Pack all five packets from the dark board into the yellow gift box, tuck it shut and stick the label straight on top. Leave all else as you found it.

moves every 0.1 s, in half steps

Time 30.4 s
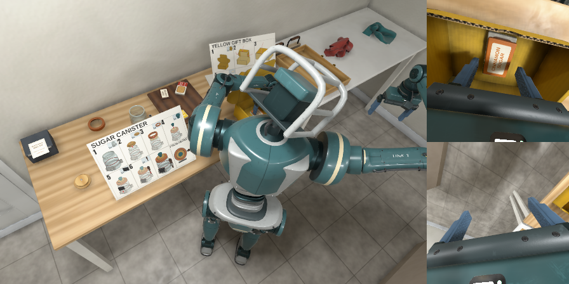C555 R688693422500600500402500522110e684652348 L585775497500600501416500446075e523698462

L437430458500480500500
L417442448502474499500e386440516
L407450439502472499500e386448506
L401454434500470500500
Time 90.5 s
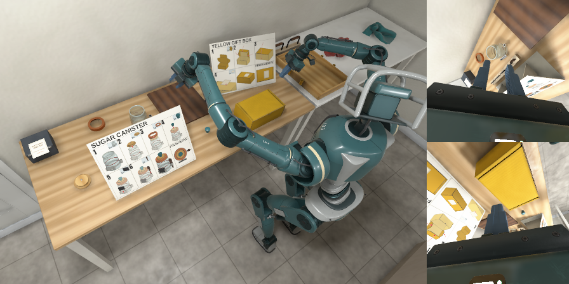C555 R607731519458590491520500402000e702684505 L472704465452582532568558455030e529677381

hold
R497500499
L500500500
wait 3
B500501500
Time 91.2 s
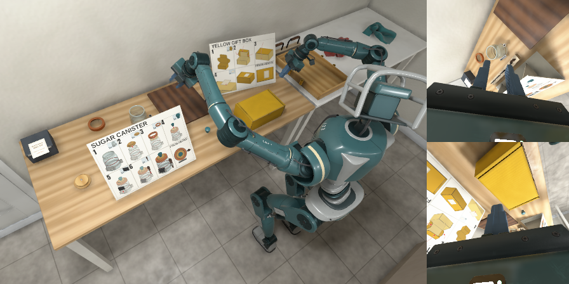C555 R607731519458590491520500402000e702684505 L472704465452582532568557455030e529677381

B500503499
B499505499
B499508499
B499510498
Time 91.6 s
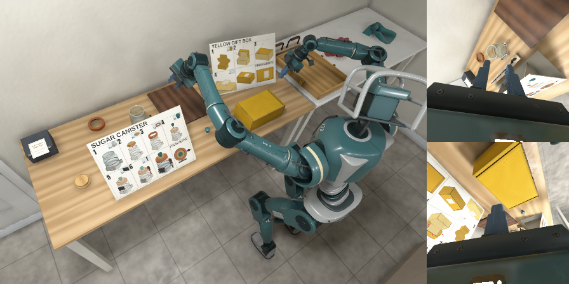C555 R605731518458590492520500402000e701684504 L471704464452582532568558455030e527677380

B498512497
R500500500 B498513497
B498515497
B497517496
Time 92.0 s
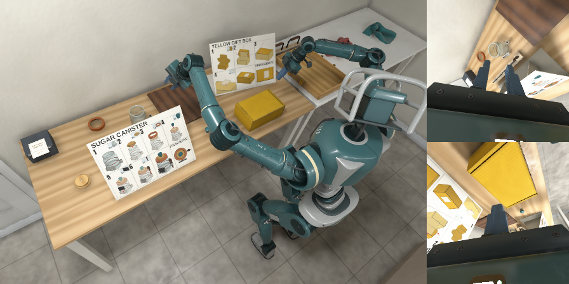C555 R601731514458590492519500402000e697684500 L467704461452582532568557454030e523677378

B497520496
B497522496
B497523495
B497525495
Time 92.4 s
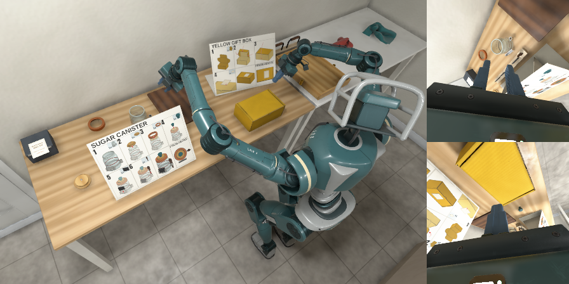C555 R596731509458590493518500402000e691684493 L460704458453582533567557453030e515677373

B496527494
B496528494
B496529494
B496531494
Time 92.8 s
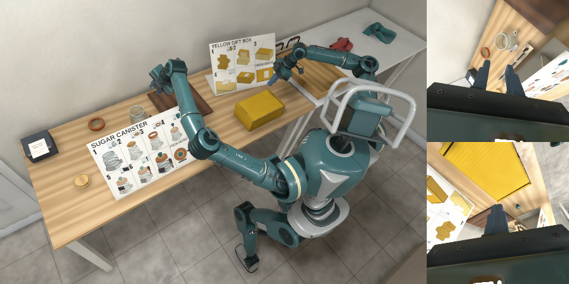C555 R588731502458590493516500401000e684684484 L451704453453582534566557452030e506677368

B496532493
B495534493
B495535493
B495536493
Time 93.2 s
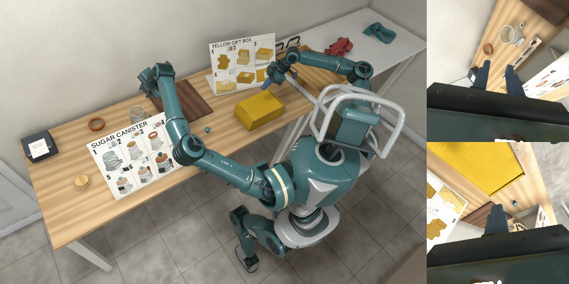C555 R579731493458590494514500401000e674684474 L441704448454582535565557451030e494677362

B495537492
B495538492
B495538492
B495538492
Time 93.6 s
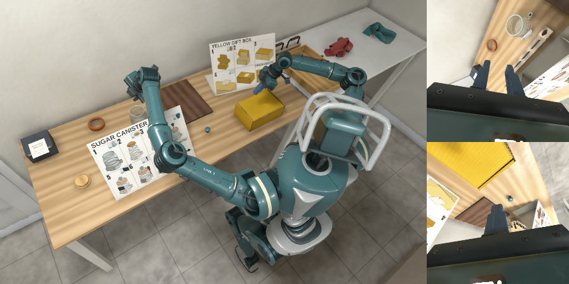C555 R568731484458590495511500401000e663684463 L429704442455582536564557449030e480677355

B495539492
B494540492
B494540491
B495540491
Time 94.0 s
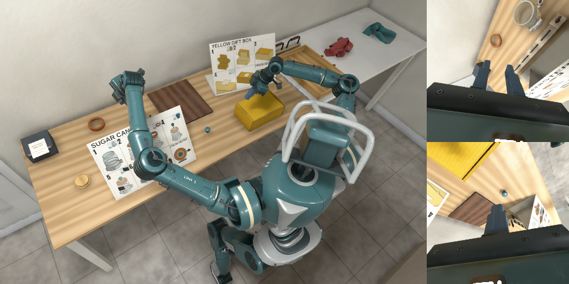C555 R557731475458590496509500400000e651684452 L417704437456582537563557447030e466677348

B495540492
B495540492
B494540492
B494540491
